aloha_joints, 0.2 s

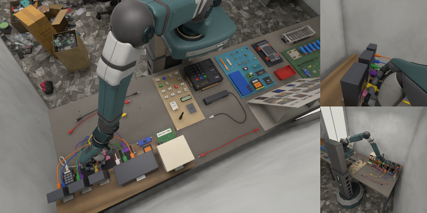R joints 62 62 93 -23 47, 408 -574 943, 54 -8 -84, -13 -99 1, 1, tips 19 34 107, 19 56 109, 7 45 63. Torso joints 800. Base. Camera 520 -355 1690, -33 18 -93, 40 92 3
[1.078, 1.077, 1.618, -0.397, 0.824, 0.01, 0.019, 0.034, 0.107, 0.019, 0.056, 0.109, 0.007, 0.045, 0.063, 0.800, 0.000, 0.000, 0.000]

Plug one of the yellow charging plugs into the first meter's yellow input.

[1.076, 1.076, 1.621, -0.400, 0.825, 0.00, 0.021, 0.057, 0.091, 0.024, 0.034, 0.092, 0.007, 0.044, 0.064, 0.800, 0.000, 0.000, 0.000]
